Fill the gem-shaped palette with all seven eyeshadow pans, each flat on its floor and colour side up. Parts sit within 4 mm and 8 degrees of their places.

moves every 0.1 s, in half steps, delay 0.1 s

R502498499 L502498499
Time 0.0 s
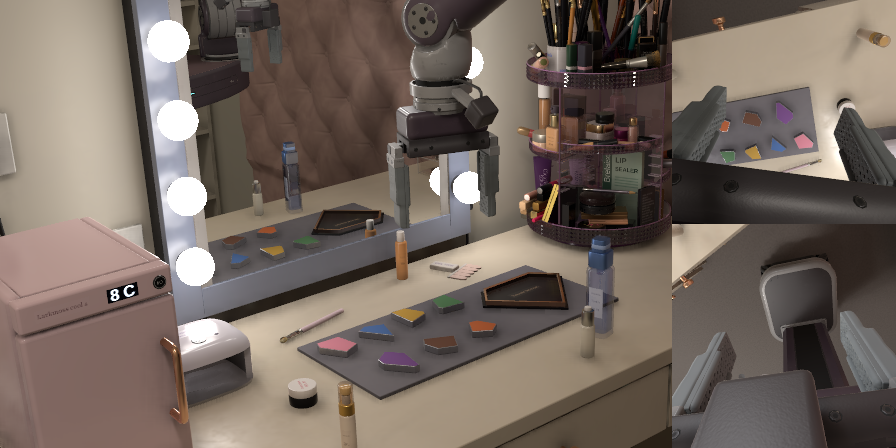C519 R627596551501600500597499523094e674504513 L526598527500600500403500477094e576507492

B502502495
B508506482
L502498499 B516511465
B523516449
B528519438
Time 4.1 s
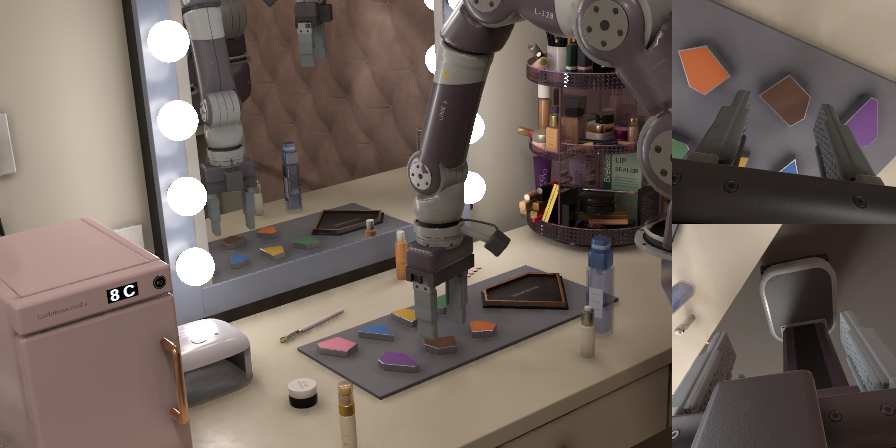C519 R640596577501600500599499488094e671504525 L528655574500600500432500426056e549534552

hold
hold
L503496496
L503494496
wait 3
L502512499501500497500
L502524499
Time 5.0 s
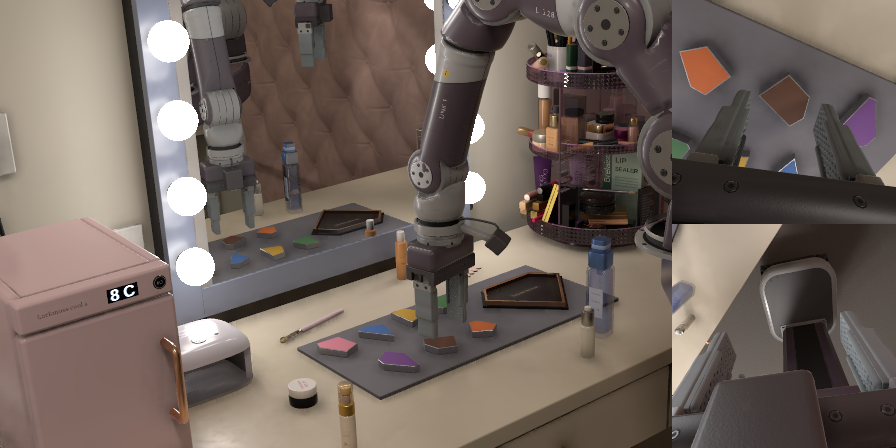C519 R640596577501600500599499488094e671504525 L528655573500600500432500426056e549535552

L502526499
L502518499
L502510499
L501504497501500502487
hold
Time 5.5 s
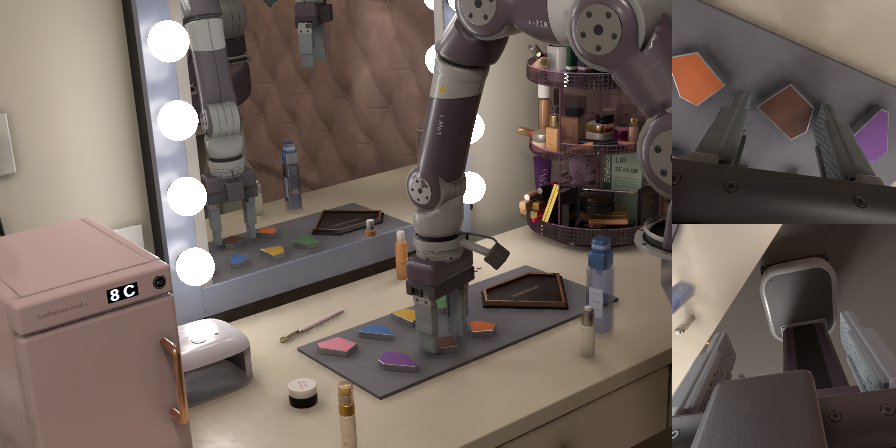C519 R640596577500600500599499488094e671504525 L528660573501600500432501426056e547539554

L502498499500500500500
L502498499
L502496499
L501486497
L503476498500502500500
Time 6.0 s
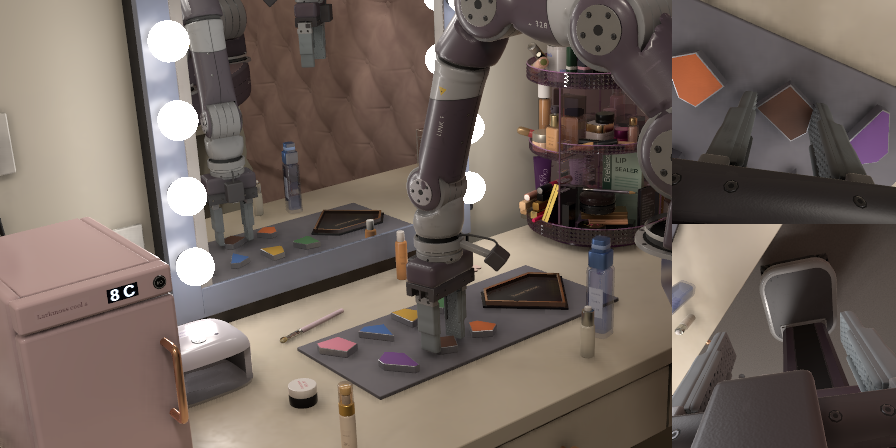C519 R640596577501600499599499488094e671504525 L528660573501600500432501426047e547538554

L513470507500512500500
L526468518500528500500
L542472529500548500500
L556476540500564500500
L566480548500574500500
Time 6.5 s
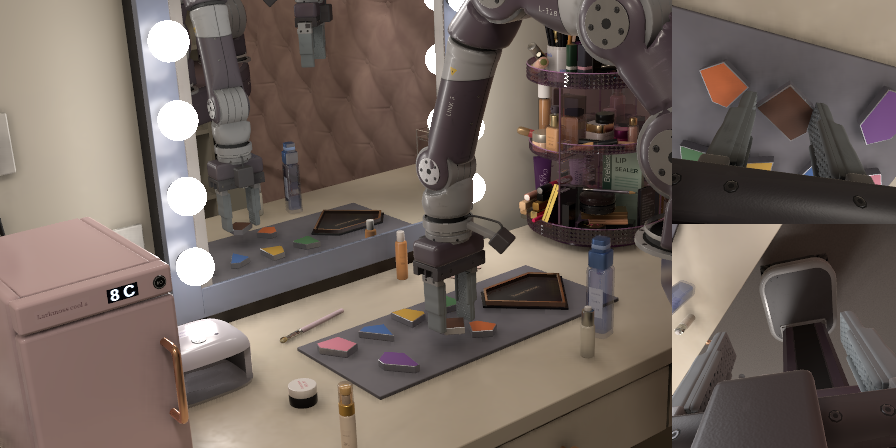C519 R640596576501600500599499488094e671504525 L534653578501600500416500446047e555532556

L571482550502580499500
L574488550501584497500
L574490550502584499500
L573494553500584500500
L573496553500584500500
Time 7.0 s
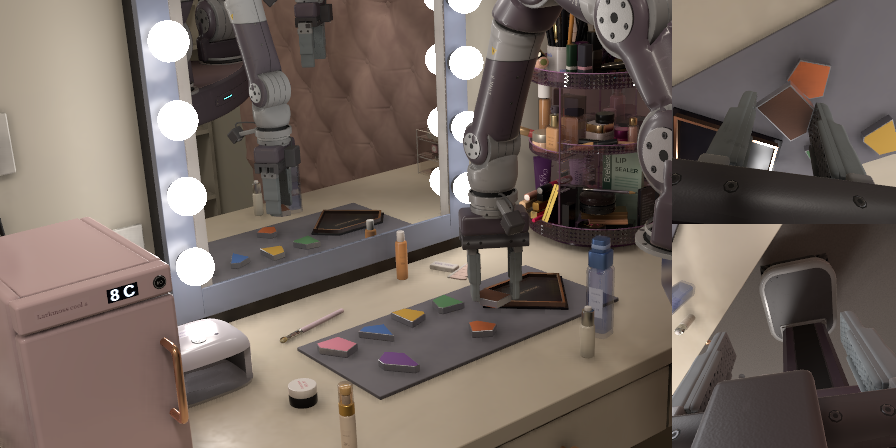C519 R640596577501600500599499488094e671504525 L552650591500600500401500516047e568531563

L573500553502586499500
L572504551502582499500
L561508544502570499500
L548512533502556499500
L532514521502536499500
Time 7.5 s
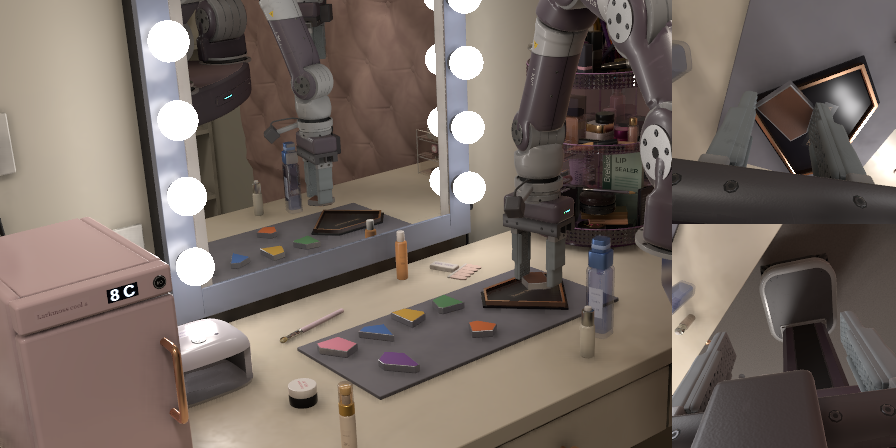C519 R640596577501600500599499488094e671504525 L570652605500600500439500579047e578535570

L519514510502520499500
L507508505502508499500
L503502501
L502498499500500500500
hold
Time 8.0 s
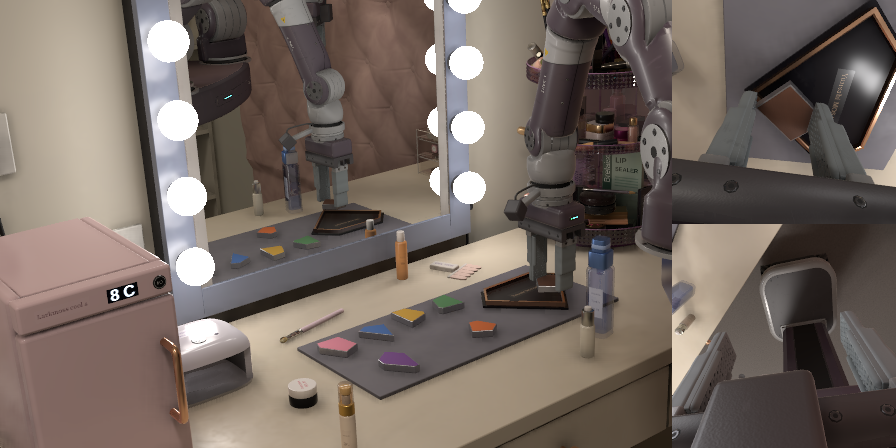C519 R640596577501600500599499488094e671504525 L573654607500600500446500584047e580537572

hold
L501500497
L501504497498500501500
L501508497
L502510499
L502510499
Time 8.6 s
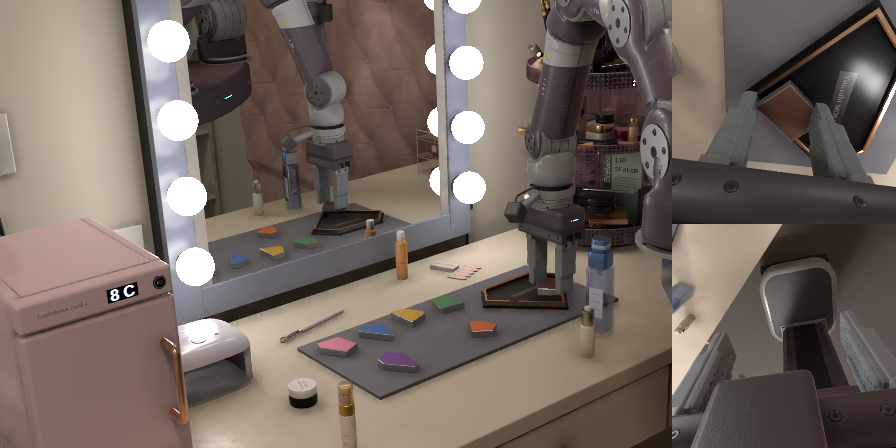C519 R640596577501600500599499488094e671504525 L573656607500600499446501584047e580538573

L501510497
L501510497
L501508497
L503504496
L504502495
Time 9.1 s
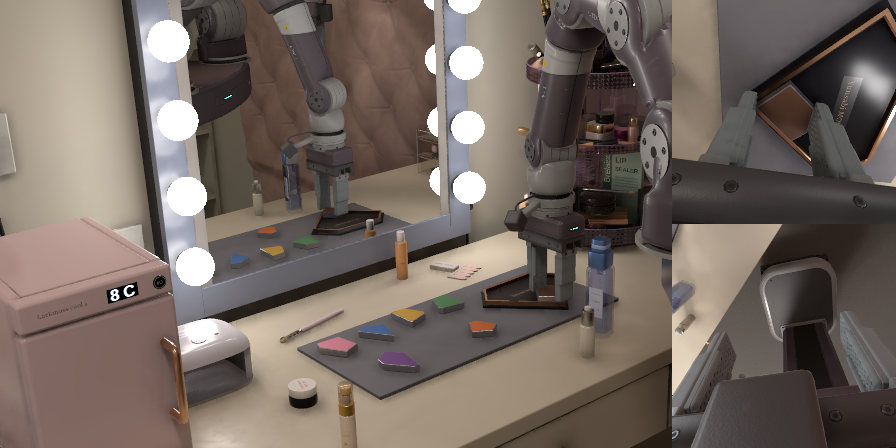C519 R640596577501600500599499488094e671504525 L573659607500600499446501584047e579540574

hold
L503498496
hold
hold
L501498497500500500510
L501498497500500500507
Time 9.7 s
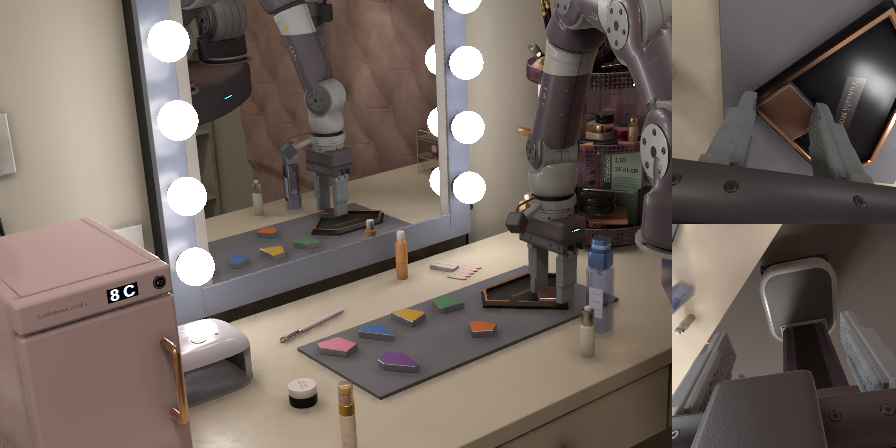C519 R640596577501600500599499488094e671504525 L573659606500600499446501584047e580540574

hold
hold
L502494499
L502486499
L496478497
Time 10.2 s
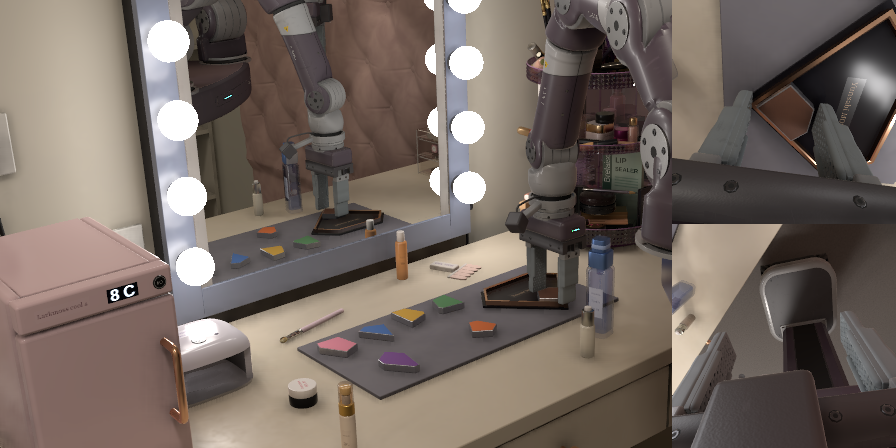C519 R640596577501600500599499488094e671504525 L573658606500600499446501584054e580540573

L483474491
L463474484500500500506
L440478474
L421480469
L408484462498502501500
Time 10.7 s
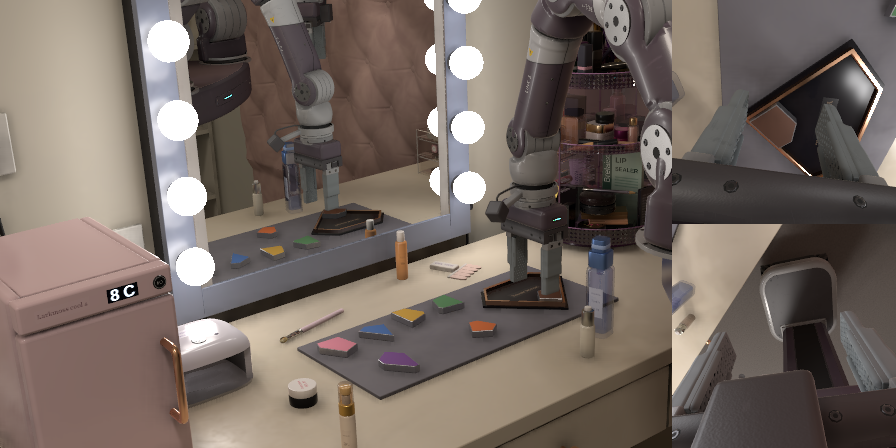C519 R640596577500600499599499488094e671504525 L559652601500600499447501585060e572535569

L402486460
L401490459
L401492459
L401494459501500502500
L401494461
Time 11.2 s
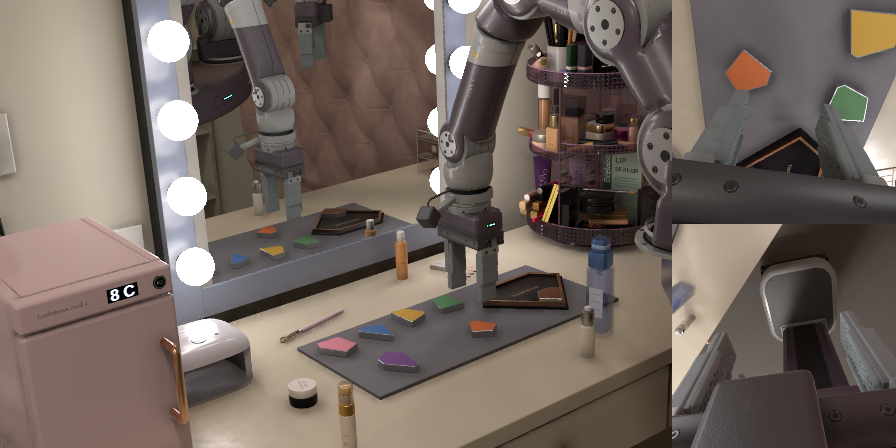C519 R640596577500600500599500488094e671504525 L535650592501600499447501585060e557535561

L400496460
L400498460
L400500460
L400502460500502500500
L400506460
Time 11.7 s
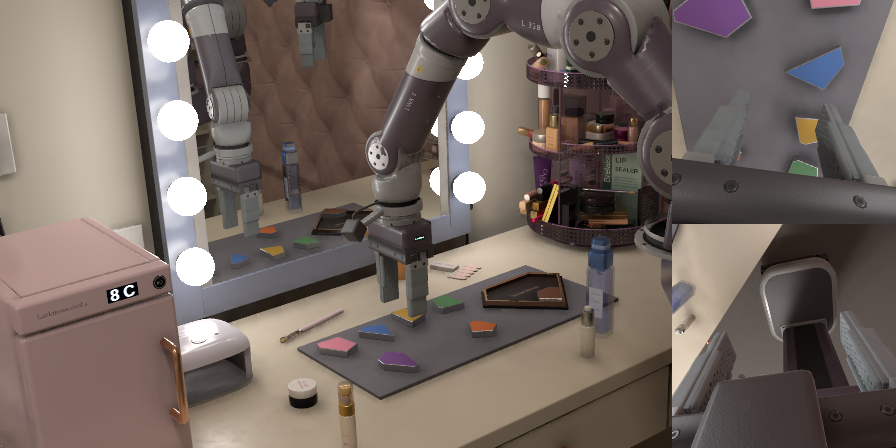C519 R640596577500600500599500488094e671504525 L509651582501600500448501585060e542539553

L406510463
L421512469
L443512477
L467512486
L484510493
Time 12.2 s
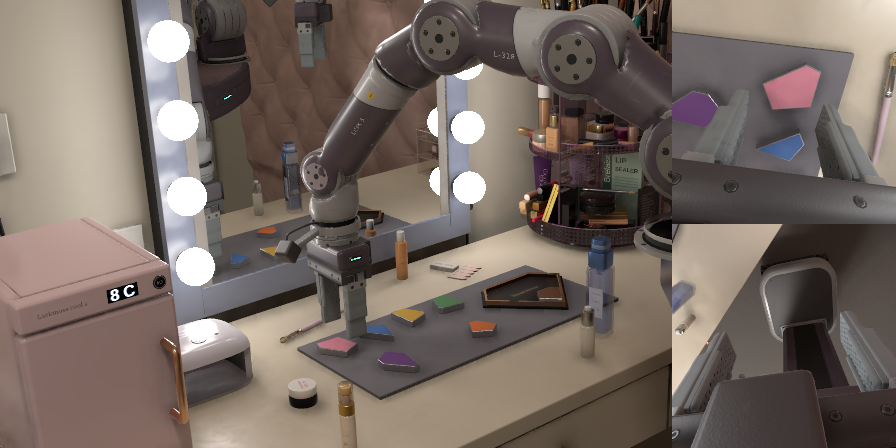C519 R640596577500600500599499488094e671504525 L491654575501600500448501585060e532548548

L494506497
L499500498501500502500
hold
hold
hold
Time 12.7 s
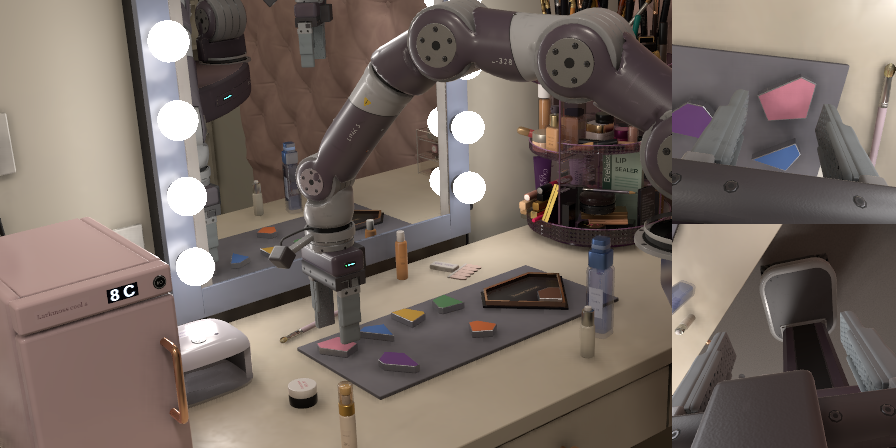C519 R640596577501600500599499488094e671504525 L490655575501600500448500585060e532549548

L501510497
L501522497
L501524497
L502518499501500502500
L502510499
L502504499501500502487
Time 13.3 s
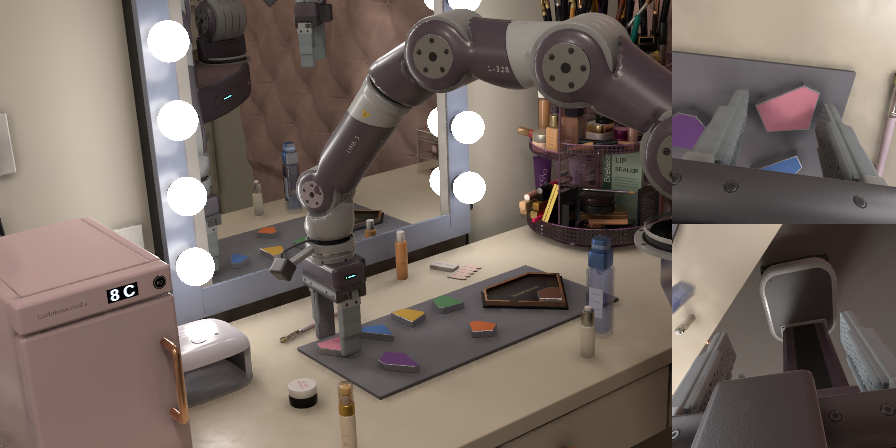C519 R640596577501600500599499488094e671504525 L490660575500600500448500585060e531552549

hold
L502498499500500500500
hold
L502496499500500500496
L501488497
L504476500
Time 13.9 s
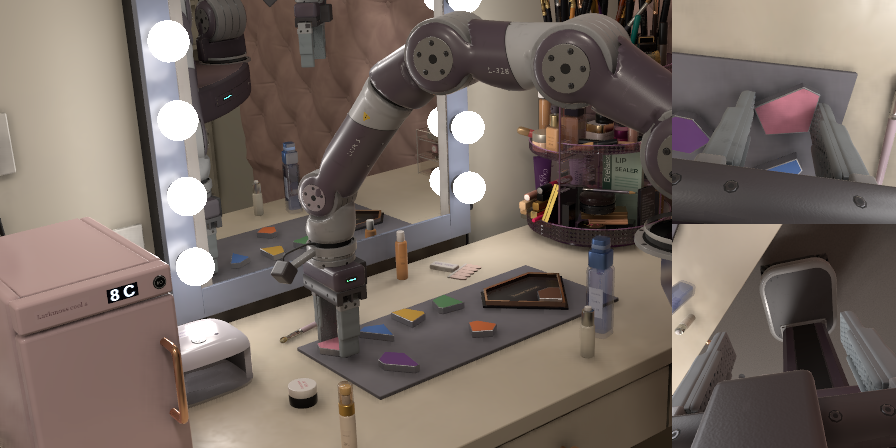C519 R640596577501600500599499488094e671504525 L490660575500600500448500585050e531552549

L517468506500508500500
L534468516500518500500
L556472531500532500500
L577476544500542500500
L593480551499550498500
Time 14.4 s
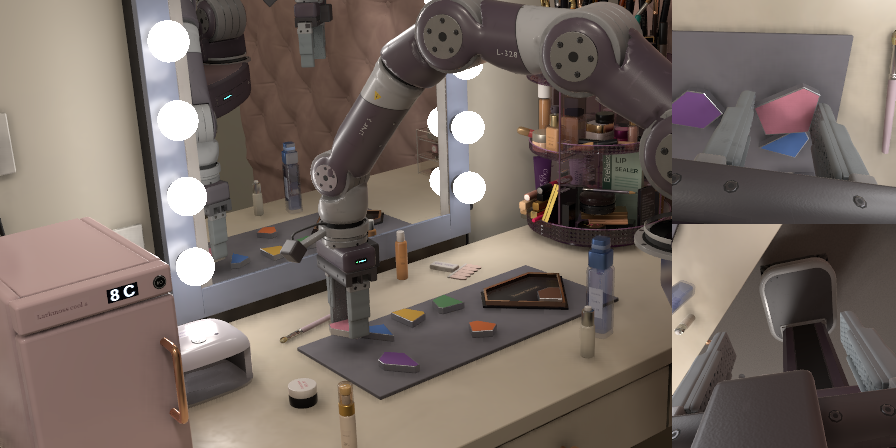C519 R640596576501600500599499488094e671504525 L499654580499600500463500593050e538544552

L600484556499554498500
L604488559501556497500
L604490559502558499500
L604492559502558499500
L606496558499558498500
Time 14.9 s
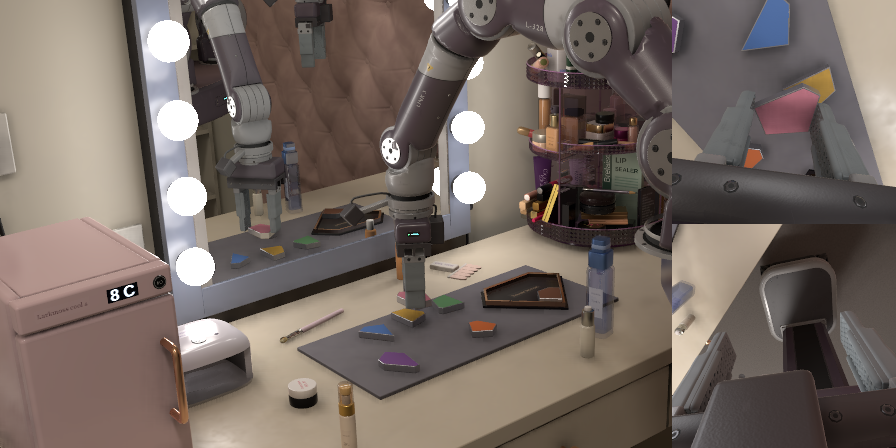C519 R640596577501600500599499488094e671504525 L524651595499600500511500599050e553538562

L606500560499558498500
L603506557502556499500
L587510550502548499500
L567514538501536497500
L543514524501524497500
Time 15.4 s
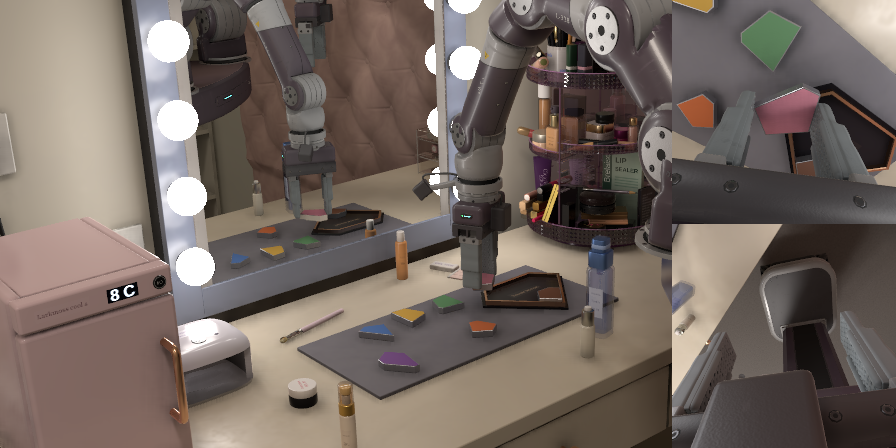C519 R640596577501600500599499488094e671504525 L549652609499600499556501583050e567540571

L523514512502514499500
L511508503
L504502500
hold
hold
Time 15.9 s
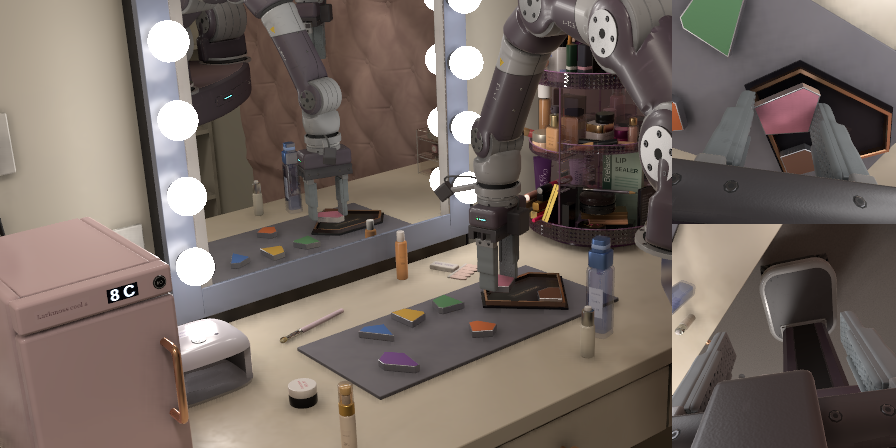C519 R640596577501600500599499488094e671504525 L553655612500600500563500578050e568542572

L501500497
L502504499
L502506499
L502508499
L501508497
L501508497
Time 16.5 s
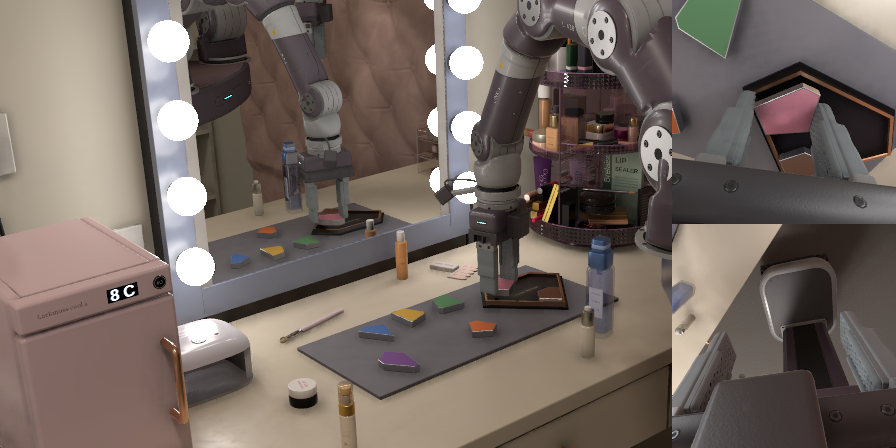C519 R640596577501600500599499488094e671504525 L553657612500600500563500578050e568543573

L502508499
L499508498
L496506497
hold
L499498498
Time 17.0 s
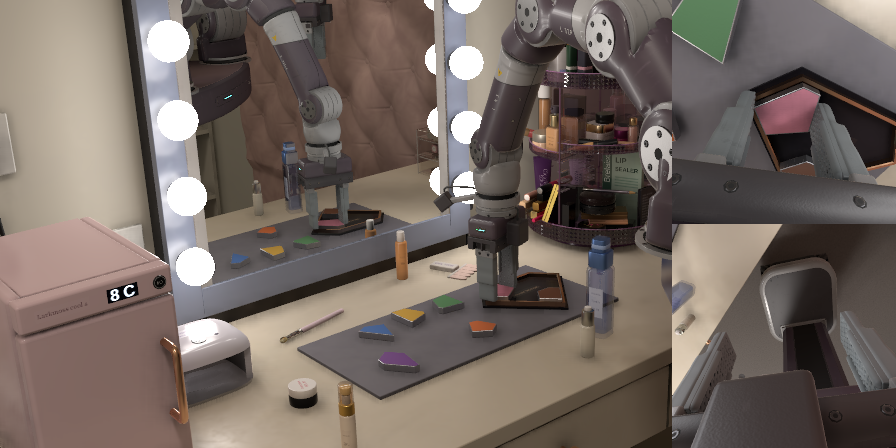C519 R640596577501600500599499488094e671504525 L553659612500600500563500578050e567545574

hold
hold
L502498499500500500510
L502498499500500500507
hold
hold
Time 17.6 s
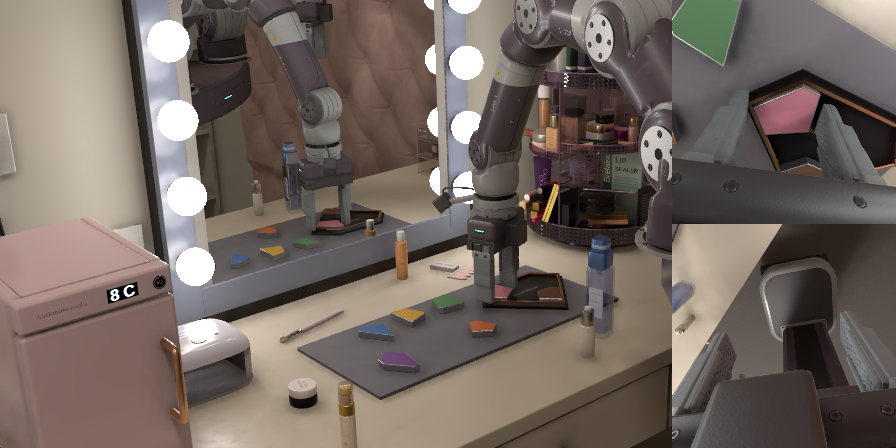C519 R640596577501600500599499488094e671504525 L553659612500600500563500578057e567545574

L501492497
L501484497
L494476494501498502500
L484470488500496500500
L463470479500494500486
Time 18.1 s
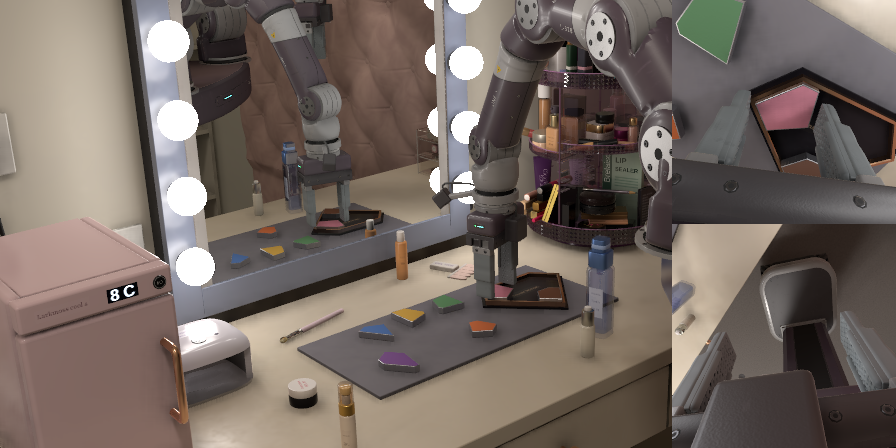C519 R640596577500600499599499488094e671504525 L551655611500600500561500579057e567542572

L441474469500490500500
L424480458500486500500
L414482452500484500500
L408488450500484500500
L406492450498484501500
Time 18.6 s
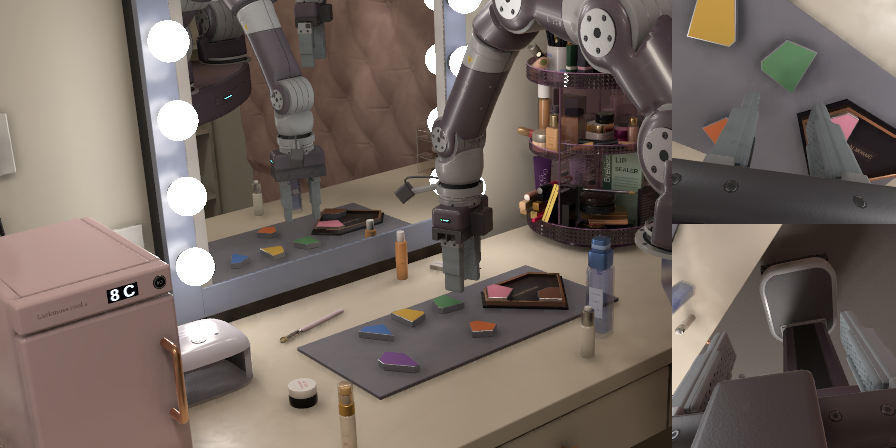C519 R640596577500600500599499488094e671504525 L534651602501600500553499585043e555539564

L407498449498484501500
L407502449499484503500
L415508454501486502500
L430514461501488502500
L453516473499492503500
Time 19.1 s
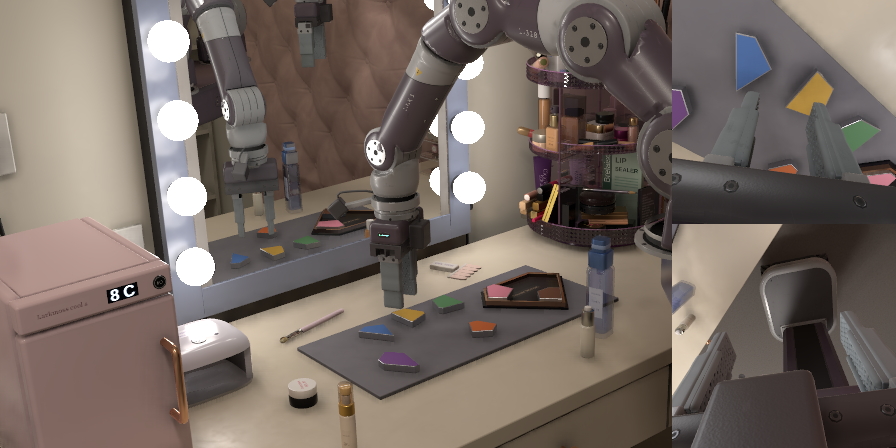C519 R640596577500600500599500488094e671504525 L510652590501600501541499591043e542543556

L473516485498496501500
L490512494
L498504497501498502500
hold
hold
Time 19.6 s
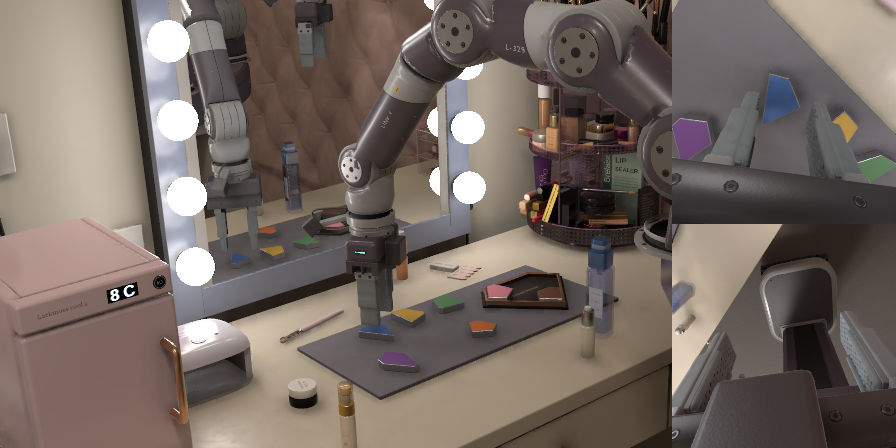C519 R640596577500600500599499488094e671504525 L505655587500600500538500593043e540546556

hold
hold
L502510499
L501520497
L501522497
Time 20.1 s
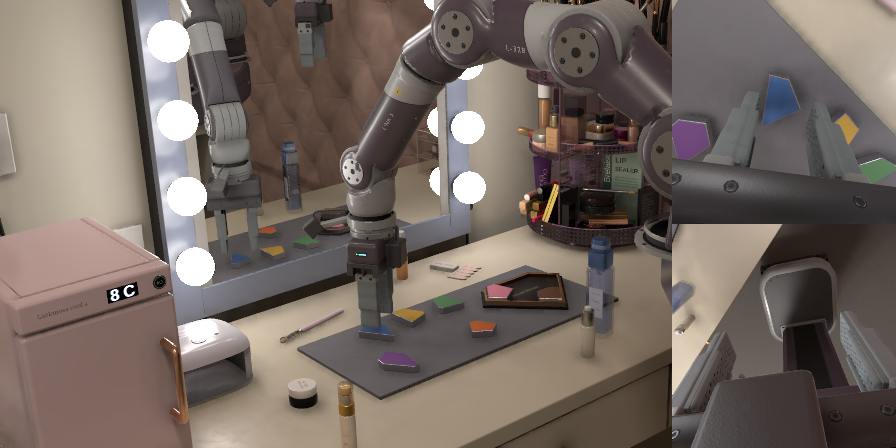C519 R640596577500600500599499488094e671504525 L505657587500600500538500593043e539548556

L500518500500502500500
L502512499
L502504499500500500487
hold
hold
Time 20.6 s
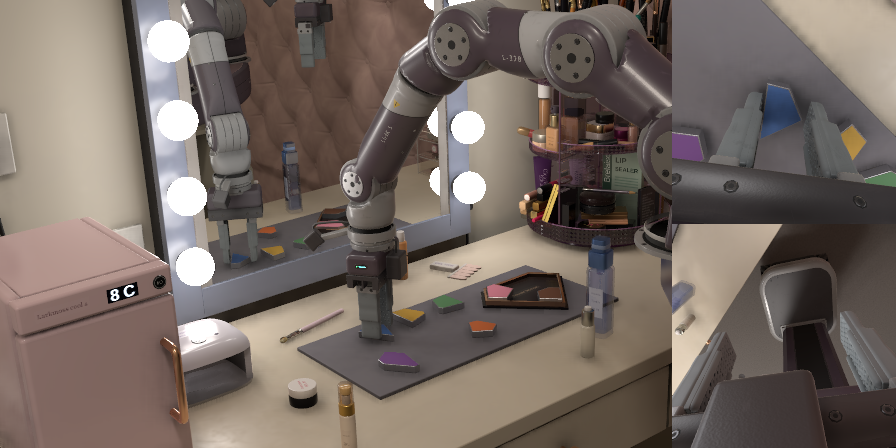C519 R640596577501600500599499488094e671504525 L505661587500600500538500592033e539550557

hold
L501496497
L501486497
L504476500500498500500
L517470506500488500500
L537470514500474500500
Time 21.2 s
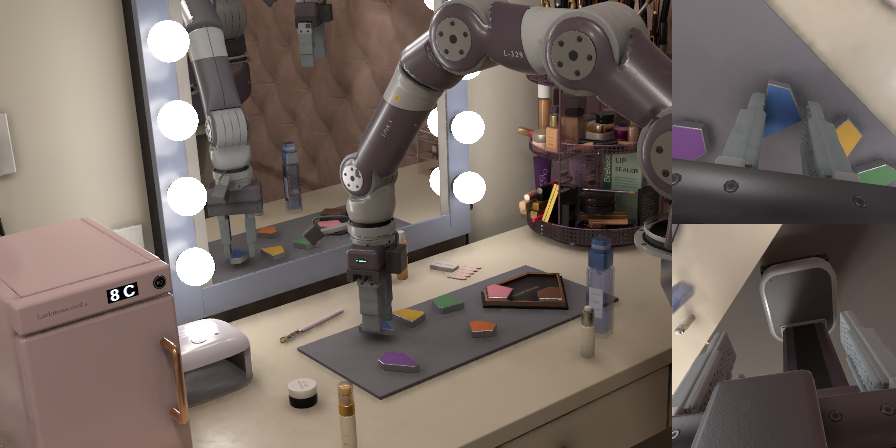C519 R640596577501600500599499488094e671504525 L506657588500600500535500594033e540547557

L563470527500454500500
L585474537500438500500
L600480545499426498500
L609484547499418498500
L612488550499414498500
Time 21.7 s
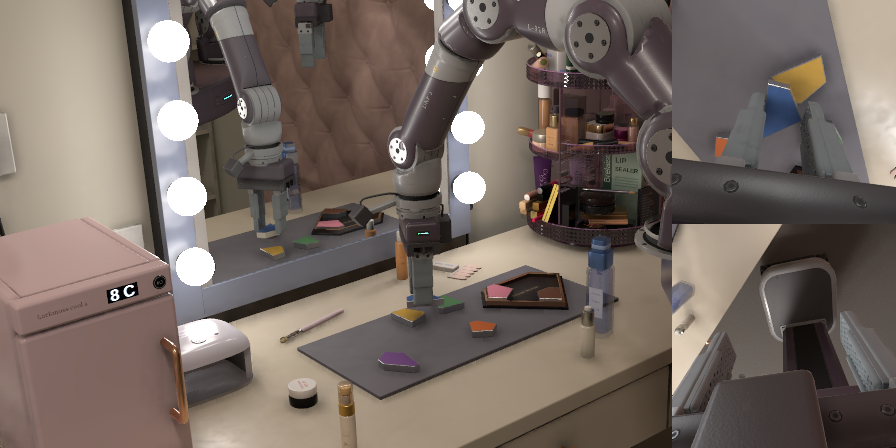C519 R640596577501600499599499488094e671504525 L528651598500600500479500598033e553540563

L613492551502414499500
L613494551502414499500
L613496551501416497500
L613500551501414497500
L611504551500416500500
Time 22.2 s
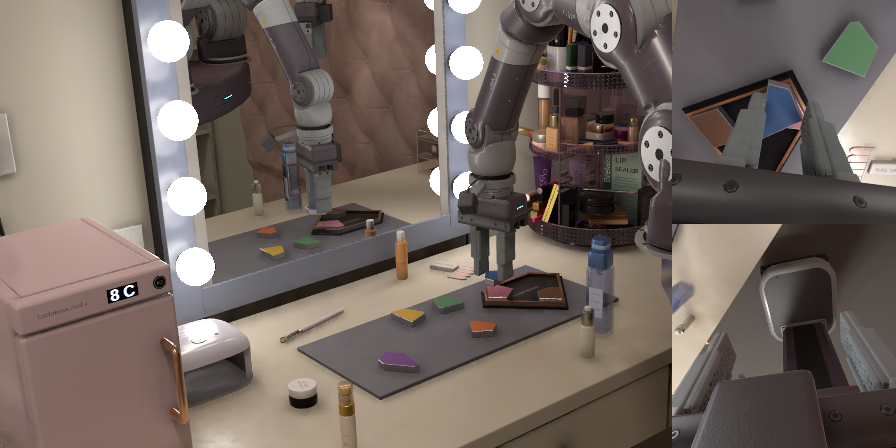C519 R640596577501600500599499488094e671504525 L559651613500600500412500548033e571538571

L595510543500428500500
L576514533501444497500
L547516519501464497500
L526514510502482499500
hold
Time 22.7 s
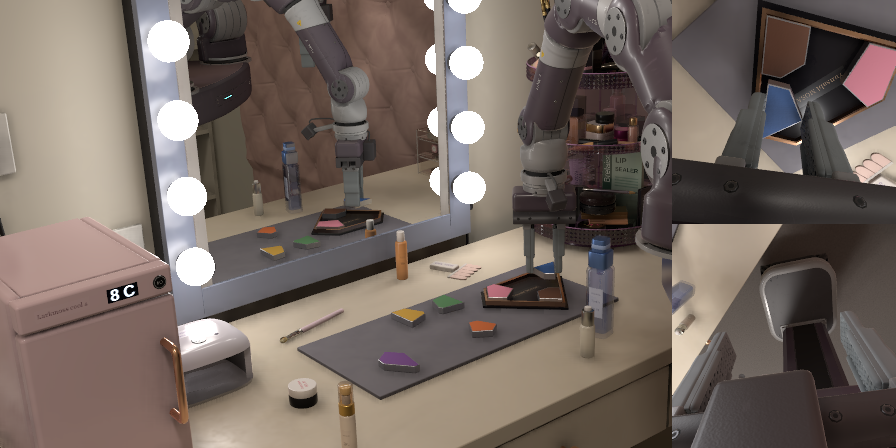C519 R640596577501600500599499488094e671504524 L573654619500600499401500514033e581543576

L503500501502498499500
hold
L502498499
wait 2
L501498497
L501502497
L501504497499500503500
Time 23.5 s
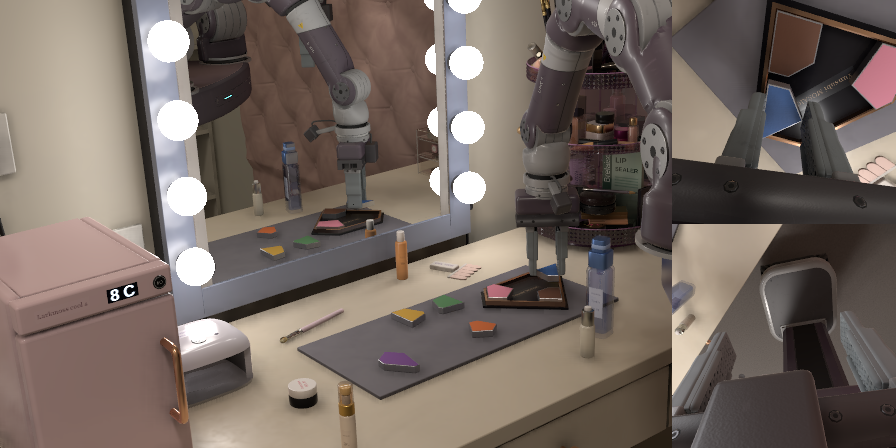C519 R640596577501600500599499488094e671504525 L574655620501600500401501513033e581543577

L501508497
L503510496
L503510496
L502510499
L502508499
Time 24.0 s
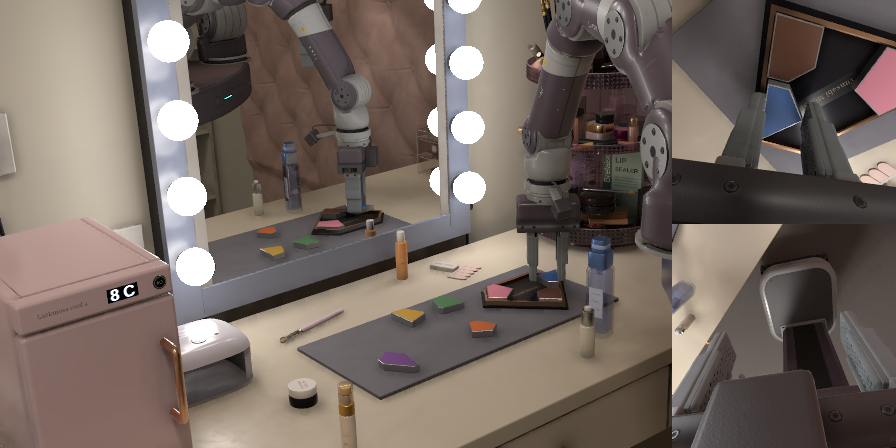C519 R640596577501600500599499488094e671504525 L574658619500600499401500513033e581545578

L503506496
L504502495
hold
hold
hold
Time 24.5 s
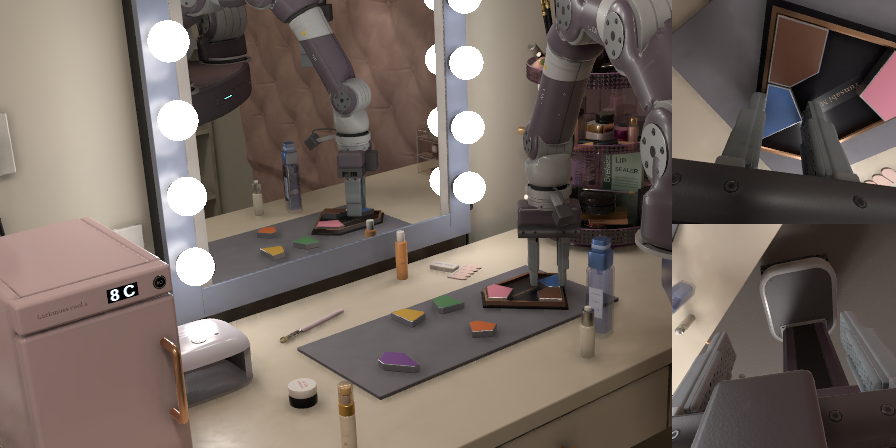C519 R640596577501600500599499488094e671504525 L574659619500600499401500513033e581546578

L501498497500500500510
L501498497500500500507
hold
L502498499
L502494499
L502484499
